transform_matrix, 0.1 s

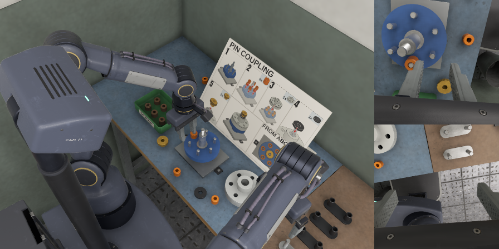R 351 -230 277, 0 0 -100, 0 -100 0, 110. L 364 156 142, 1 -8 -100, -99 -12 0, 35. Base. Camera -32 -420 1133, 34 49 -80, 82 -57 0
right matrix: 1.000 0.000 -0.002 0.351 0.000 -1.000 0.000 -0.230 -0.002 0.000 -1.000 0.277; gripper: 0.110
left matrix: 0.120 -0.993 0.013 0.364 -0.989 -0.121 -0.083 0.156 0.084 -0.003 -0.996 0.142; gripper: 0.035
base: 0.000 0.000 0.000

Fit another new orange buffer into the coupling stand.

right matrix: 1.000 0.000 -0.001 0.351 0.000 -1.000 0.000 -0.230 -0.001 0.000 -1.000 0.276
left matrix: 0.148 -0.989 0.007 0.326 -0.988 -0.148 -0.047 0.134 0.047 0.000 -0.999 0.119
